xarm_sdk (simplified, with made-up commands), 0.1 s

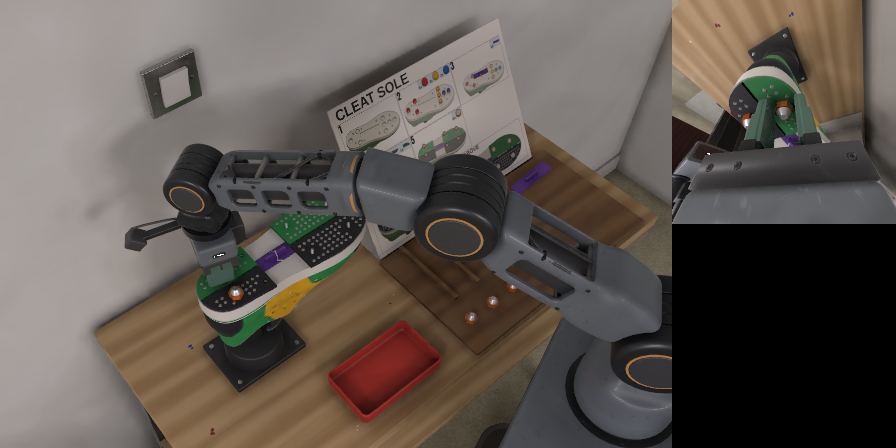R 644 164 228, 0 0 -100, 82 -58 0, 27. Camera 141 633 1118, 34 -54 -77, -85 -52 -1
arm.set_servo_cartesian([643.7, 164.2, 228.0, 179.9, 0.0, 54.7])
arm.set_gripper_position(242)

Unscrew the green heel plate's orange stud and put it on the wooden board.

arm.set_servo_cartesian([643.5, 164.3, 228.1, 179.9, 0.0, 28.2])
arm.set_gripper_position(0)
